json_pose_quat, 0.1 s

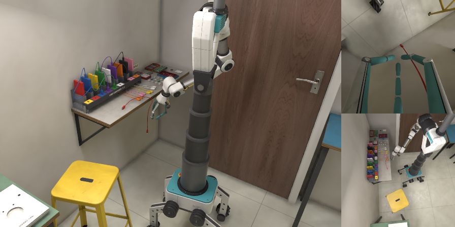R 373 -252 666, 37 2 -93, 88 31 35, 20, tips 0 -17 200, 14 8 200, -14 8 199. Base. Camera -278 1327 1737, 27 -81 -52, -94 -34 4
{"arm": {"position": [0.373, -0.252, 0.666], "rotation": [0.146, 0.574, 0.797, 0.116], "gripper": 0.020, "thumb": [0.000, -0.017, 0.200], "index": [0.014, 0.008, 0.200], "middle": [-0.014, 0.008, 0.199]}, "base": [0.000, 0.000, 0.000]}

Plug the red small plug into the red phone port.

{"arm": {"position": [0.396, -0.252, 0.613], "rotation": [0.147, 0.574, 0.797, 0.117], "index": [0.014, 0.009, 0.200]}}
